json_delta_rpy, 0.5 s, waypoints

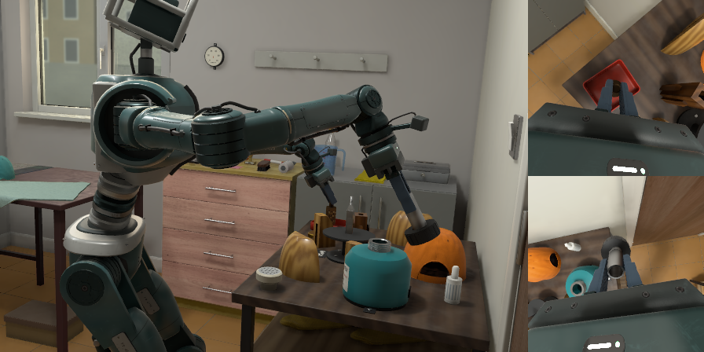R 584 -366 1065, 48 -14 -87, -33 -94 -3, 27. L 577 362 904, 51 13 -85, 25 -97 0, 13. Base. Camera 250 -1329 1284, 6 98 -18, 100 -5 5

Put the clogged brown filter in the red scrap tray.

{"right": {"position": {"x": -0.3, "y": 0.0, "z": 0.8}, "rotation": {"roll": 0.0, "pitch": -0.1, "yaw": 0.0}, "grip": 0.00}, "left": {"position": {"x": -0.1, "y": -1.0, "z": -20.1}, "rotation": {"roll": 0.0, "pitch": -0.1, "yaw": -0.1}, "grip": 0.00}, "base": {"forward": -0.2, "left": 0.0, "turn_left": 0.0}}
